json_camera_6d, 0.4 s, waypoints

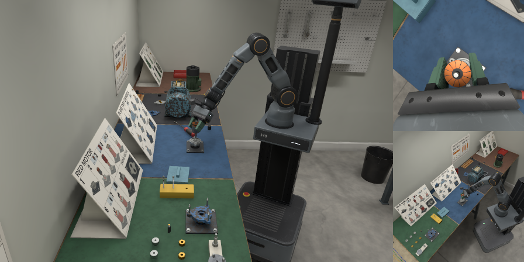R -8 -20 1635, -49 86 -12, -73 -33 60, 39. Base. Camera 840, 4 -89 -45
{"arm": {"position": [-0.008, -0.020, 1.635], "rotation": [-0.478, -0.383, -0.791, -0.726, -0.334, 0.601], "gripper": 0.039}, "base": [0.000, 0.000, 0.000]}

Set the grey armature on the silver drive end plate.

{"arm": {"position": [-0.009, -0.017, 1.636], "rotation": [-0.477, -0.385, -0.790, -0.726, -0.335, 0.601], "gripper": 0.029}, "base": [0.000, 0.000, 0.000]}
